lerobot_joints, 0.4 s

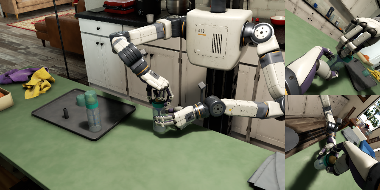R joints 87 25 -79 73 117 -79 -60, 570 -33 137, 0 0 -100, -29 96 0, 45, tips 15 14 124, 23 74 125, 6 73 125, -10 40 62, -21 40 56. L joints 32 31 -49 106 36 -24 90, 569 -31 69, 8 -96 -26, -100 -8 0, 47, tips 16 -17 124, 24 -78 126, 6 -79 126, -10 -43 56, -22 -41 51. Torso joints 619. Base. Camera 1406 463 686, -73 -50 -47, -55 84 -5
{"right_j1.pos": 87.3, "right_j2.pos": 25.0, "right_j3.pos": -79.5, "right_j4.pos": 73.3, "right_j5.pos": 116.6, "right_j6.pos": -78.9, "right_j7.pos": -59.7, "right_grip.pos": 47, "right_thumb_x.pos": 15.0, "right_thumb_y.pos": 13.9, "right_thumb_z.pos": 124.4, "right_index_x.pos": 23.3, "right_index_y.pos": 74.2, "right_index_z.pos": 125.1, "right_middle_x.pos": 5.7, "right_middle_y.pos": 73.4, "right_middle_z.pos": 125.5, "right_ring_x.pos": -10.0, "right_ring_y.pos": 39.9, "right_ring_z.pos": 62.4, "right_little_x.pos": -21.3, "right_little_y.pos": 39.7, "right_little_z.pos": 56.4, "left_j1.pos": 31.9, "left_j2.pos": 31.3, "left_j3.pos": -49.0, "left_j4.pos": 105.5, "left_j5.pos": 35.7, "left_j6.pos": -24.1, "left_j7.pos": 89.9, "left_grip.pos": 48, "left_thumb_x.pos": 15.7, "left_thumb_y.pos": -16.9, "left_thumb_z.pos": 124.0, "left_index_x.pos": 23.8, "left_index_y.pos": -78.4, "left_index_z.pos": 125.5, "left_middle_x.pos": 5.9, "left_middle_y.pos": -78.5, "left_middle_z.pos": 125.7, "left_ring_x.pos": -10.4, "left_ring_y.pos": -43.2, "left_ring_z.pos": 56.2, "left_little_x.pos": -22.1, "left_little_y.pos": -41.3, "left_little_z.pos": 50.8, "t1.pos": 618.7, "forward.pos": 0.0, "left.pos": 0.0, "turn_left.pos": 0.0}

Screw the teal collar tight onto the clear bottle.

{"right_j1.pos": 95.2, "right_j2.pos": 34.4, "right_j3.pos": -91.3, "right_j4.pos": 94.0, "right_j5.pos": 97.6, "right_j6.pos": -54.4, "right_j7.pos": -5.6, "right_grip.pos": 31, "right_thumb_x.pos": 16.3, "right_thumb_y.pos": 32.8, "right_thumb_z.pos": 121.4, "right_index_x.pos": 22.7, "right_index_y.pos": 64.0, "right_index_z.pos": 123.3, "right_middle_x.pos": 5.4, "right_middle_y.pos": 62.4, "right_middle_z.pos": 122.5, "right_ring_x.pos": -10.0, "right_ring_y.pos": 40.0, "right_ring_z.pos": 58.5, "right_little_x.pos": -20.3, "right_little_y.pos": 40.7, "right_little_z.pos": 54.4, "left_j1.pos": 32.1, "left_j2.pos": 31.3, "left_j3.pos": -49.0, "left_j4.pos": 105.7, "left_j5.pos": 35.7, "left_j6.pos": -24.3, "left_j7.pos": 90.2, "left_grip.pos": 33, "left_thumb_x.pos": 17.4, "left_thumb_y.pos": -49.2, "left_thumb_z.pos": 115.3, "left_index_x.pos": 21.8, "left_index_y.pos": -61.5, "left_index_z.pos": 122.4, "left_middle_x.pos": 5.4, "left_middle_y.pos": -62.1, "left_middle_z.pos": 121.3, "left_ring_x.pos": -10.5, "left_ring_y.pos": -43.4, "left_ring_z.pos": 56.0, "left_little_x.pos": -21.7, "left_little_y.pos": -41.3, "left_little_z.pos": 50.7, "t1.pos": 616.3, "forward.pos": 0.1, "left.pos": 0.2, "turn_left.pos": 0.0}
